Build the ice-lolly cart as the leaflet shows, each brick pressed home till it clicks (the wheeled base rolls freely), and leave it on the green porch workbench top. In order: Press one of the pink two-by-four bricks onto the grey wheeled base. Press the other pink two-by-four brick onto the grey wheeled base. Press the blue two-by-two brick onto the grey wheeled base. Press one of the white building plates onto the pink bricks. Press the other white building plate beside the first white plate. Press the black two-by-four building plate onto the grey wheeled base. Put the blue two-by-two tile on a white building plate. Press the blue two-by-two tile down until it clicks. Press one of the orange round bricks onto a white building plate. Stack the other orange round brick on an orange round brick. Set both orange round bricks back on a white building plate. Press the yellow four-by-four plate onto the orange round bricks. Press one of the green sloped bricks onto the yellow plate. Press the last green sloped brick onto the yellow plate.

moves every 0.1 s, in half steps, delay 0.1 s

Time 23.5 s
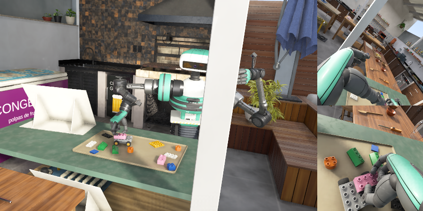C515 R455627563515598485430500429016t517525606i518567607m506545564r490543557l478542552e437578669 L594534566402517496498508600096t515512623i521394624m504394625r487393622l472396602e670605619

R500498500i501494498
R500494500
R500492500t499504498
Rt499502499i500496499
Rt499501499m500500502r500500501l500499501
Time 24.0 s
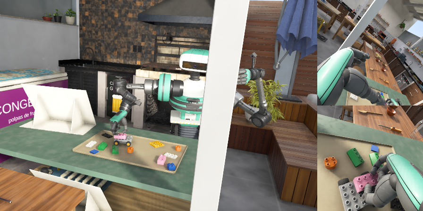C515 R455626563515598486430500429016t517525607i518567608m506545563r490543556l478542551e437578669 L593534566402517496498508600096t515512623i521394624m504394625r487393622l472396602e670605619

R500498500r500499502
Rm500500503l501499502
hold
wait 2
R502500501
R503500502500502500500
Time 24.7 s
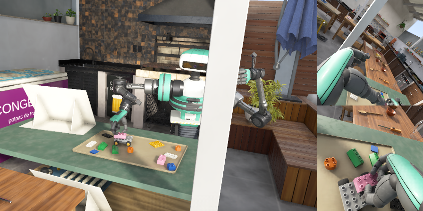C515 R455626563515598485430500429016t517525607i517567608m506545566r490542559l479541553e437578669 L594534566402517496498508600096t515512623i521394624m504394625r487393622l472396602e670605619

R502504501
R502508501
R499510502
hold
R499506502t500502499m500499501r500500501l500500501
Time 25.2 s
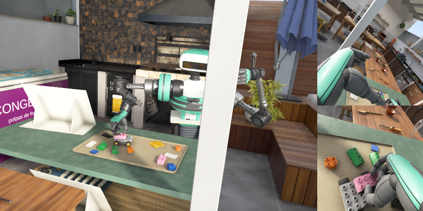C515 R455627563515598485429500429016t517525607i517567608m506545566r490542559l479541553e437578669 L594534566402517496498508600096t515512623i521394624m504394625r487393622l472396602e670605619

hold
Rt500503498i501495498m500500499r500500499l500500499
Rt500504498m500501498l500501498
Ri501494498m500500497r499501497
R500508500t501505498m500500498
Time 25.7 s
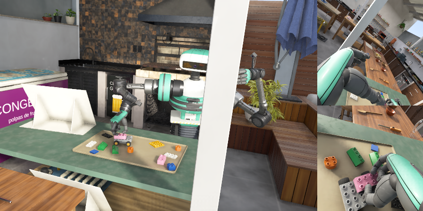C515 R455627563515598485429500429016t517525606i517567607m506545565r490542558l478541552e437578669 L594534566402517496498508600096t515512623i521394624m504394625r487393622l472396602e670605619

R500514500i501493498l500500499
R500520500m500501499
R499524502
R499526502
R499528502
